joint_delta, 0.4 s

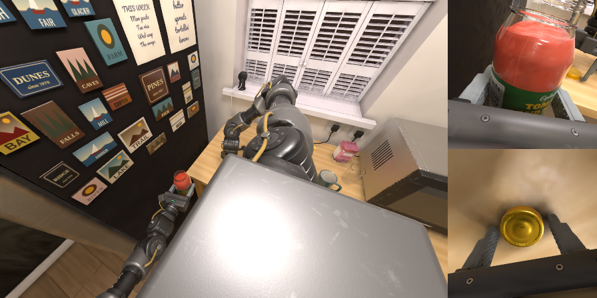R joints 56 82 -105 106 -44 -17 -140, 278 -543 15, 0 0 -100, -93 37 0, 72. L joints 41 -12 -103 54 16 10 -130, 419 -319 78, 19 -97 -13, -98 -19 0, 74. Torso joints 935. Camera 86 -73 730, 30 -61 -73, -90 -44 0

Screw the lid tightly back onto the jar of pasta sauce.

R500499501500499501501477 L501502500504501498499490
